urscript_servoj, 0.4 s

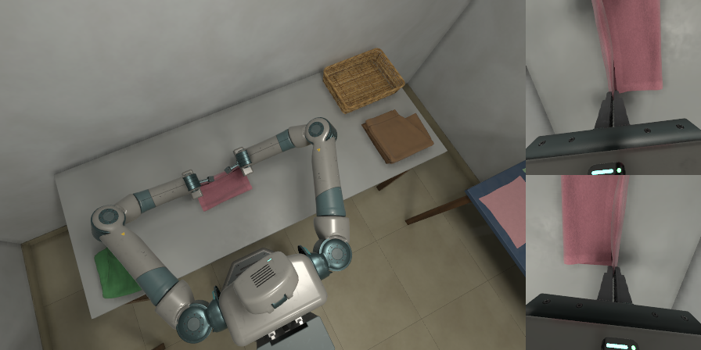R joints 98 26 -125 105 69 -55 -2, 639 -138 92, 28 0 -96, 96 0 28, 4. L joints 94 25 -120 105 67 -61 -1, 631 113 92, 28 1 -96, -96 0 -28, 4. Torso joints 774. Base. Camera 105 32 1519, 29 -16 -94, -42 -91 3
servoj([1.7061, 0.4605, -2.1864, 1.8335, 1.2014, -0.9669, -0.0382]) # right
rq_move(247) # right
servoj([1.6457, 0.4433, -2.0901, 1.8403, 1.1745, -1.0607, -0.0167]) # left
rq_move(247) # left
set_torso([0.774])
set_base([0.000, 0.000, 0.0000])

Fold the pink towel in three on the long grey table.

servoj([1.6182, 0.4950, -2.2121, 2.0568, 0.7548, -1.1006, 0.3204]) # right
rq_move(255) # right
servoj([1.5744, 0.4525, -2.1488, 2.0602, 0.7678, -1.1826, 0.3352]) # left
rq_move(255) # left
set_torso([0.775])
set_base([0.000, 0.000, 0.0002])
